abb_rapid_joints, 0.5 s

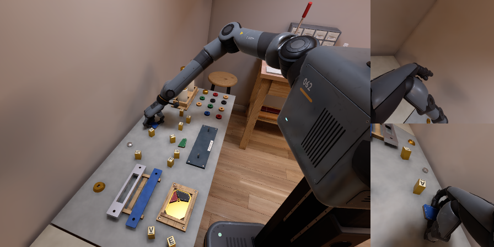R joints 59 76 -98 84 115 -12 -25, 568 -417 860, -2 -1 -100, 90 43 -2, 18, tips 17 22 108, 26 69 109, 6 44 69, -13 41 62. L joints -20 63 29 116 -76 37 -120, 518 308 1289, 45 -88 -16, -86 -47 19, 96, tips 17 13 122, 29 -106 123, 6 -107 125, -18 -107 121. Torso joints 774. Base. Camera 406 326 1519, 0 -76 -65, -100 -4 5
T_ROB_R: MoveAbsJ [58.6,75.8,-98.4,84.3,115.2,-11.6,-25.3], vmax, fine, tool0;
T_ROB_R: g_MoveTo 18.1;
T_ROB_R: Set_thumb [17.2,21.8,107.8];
T_ROB_R: Set_index [26.0,68.9,108.8];
T_ROB_R: Set_middle [5.6,43.9,69.0];
T_ROB_R: Set_ring [-13.3,41.1,61.7];
T_ROB_L: MoveAbsJ [-19.8,62.8,28.8,115.7,-76.4,36.7,-119.5], vmax, fine, tool0;
T_ROB_L: g_MoveTo 96.0;
T_ROB_L: Set_thumb [16.9,12.6,122.0];
T_ROB_L: Set_index [29.1,-106.0,123.5];
T_ROB_L: Set_middle [5.6,-106.9,124.6];
T_ROB_L: Set_ring [-18.0,-107.0,121.0];
Set_torso [774.4];
Set_base [0.0,0.0,0.0];

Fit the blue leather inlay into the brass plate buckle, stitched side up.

T_ROB_R: MoveAbsJ [65.4,78.6,-105.1,88.9,114.1,-10.4,-21.4], vmax, fine, tool0;
T_ROB_R: g_MoveTo 15.1;
T_ROB_R: Set_thumb [17.2,23.5,107.5];
T_ROB_R: Set_index [26.0,66.1,108.3];
T_ROB_R: Set_middle [5.6,43.9,69.4];
T_ROB_R: Set_ring [-13.2,41.2,62.3];
T_ROB_L: MoveAbsJ [-19.8,62.7,28.7,115.6,-76.3,36.7,-119.6], vmax, fine, tool0;
